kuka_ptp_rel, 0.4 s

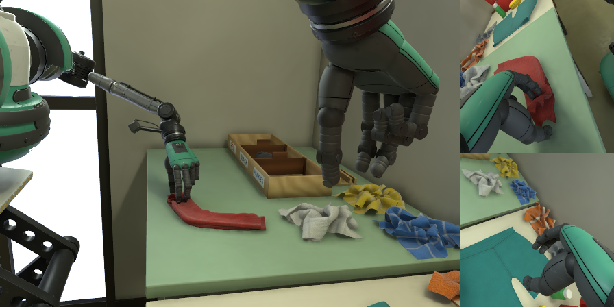R joints -4 103 23 101 112 -61 -12, 503 -380 278, -1 1 -100, 89 45 0, 49, tips 15 15 125, 23 79 126, 6 79 126, -10 40 66, -22 39 59. L joints 50 83 -65 118 109 -44 -59, 385 229 17, 1 -6 -100, -26 96 -6, 58, tips 14 -10 124, 24 -83 126, 6 -83 126, -10 -40 66, -21 -39 59. Torso joints 219. Base. Camera 312 -685 377, 22 94 -26, 98 -21 4

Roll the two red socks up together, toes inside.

L: PTP_REL {A1 0.02, A2 -0.37, A3 0.00, A4 0.37, A5 -0.89, A6 0.43, A7 0.48}
L: GRIP(19.4)
L: SET_thumb({thumb_x 0.9, thumb_y -26.3, thumb_z -4.0})
L: SET_index({index_x -1.1, index_y 13.9, index_z -2.0})
L: SET_middle({middle_x 0.0, middle_y 13.5, middle_z -3.1})
L: SET_ring({ring_x 0.0, ring_y 0.0, ring_z -2.9})
L: SET_little({little_x 0.6, little_y 0.4, little_z -2.7})
